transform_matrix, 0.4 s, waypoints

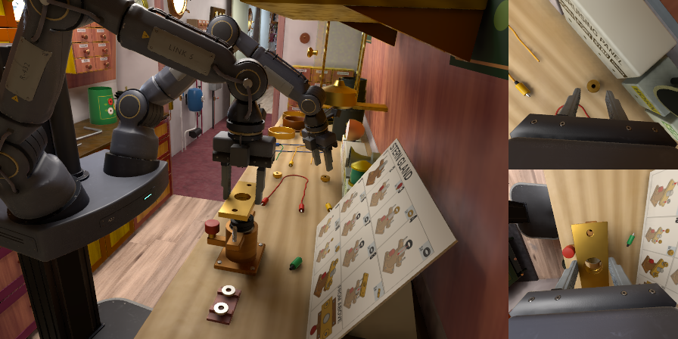R 523 -74 150, 0 -1 -100, 99 16 0, 54. L 605 404 64, 21 27 -94, 79 -61 0, 45. Base. Camera 750 -629 453, -32 87 -38, 93 36 4
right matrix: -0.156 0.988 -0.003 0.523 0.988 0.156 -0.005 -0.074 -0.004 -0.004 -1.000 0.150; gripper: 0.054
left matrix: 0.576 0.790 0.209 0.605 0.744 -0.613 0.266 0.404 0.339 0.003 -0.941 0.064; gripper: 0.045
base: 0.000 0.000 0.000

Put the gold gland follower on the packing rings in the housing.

right matrix: -0.155 0.988 -0.003 0.524 0.988 0.155 -0.005 -0.074 -0.005 -0.004 -1.000 0.143; gripper: 0.045
left matrix: 0.576 0.790 0.210 0.605 0.744 -0.613 0.266 0.404 0.339 0.003 -0.941 0.064
